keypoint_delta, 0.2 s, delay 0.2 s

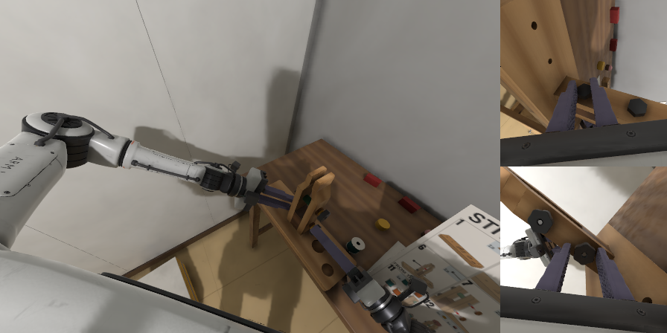R 190 477 193, -52 1 85, 44 86 26, 43. L 127 478 287, 90 44 -4, 43 -87 25, 22. Base. Head 15 47. Camera 561, 0 73 68, 100 0 0

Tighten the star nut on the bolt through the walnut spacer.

R500500500509516505492483495 L500500500491519495510481506 B500500500 E500500
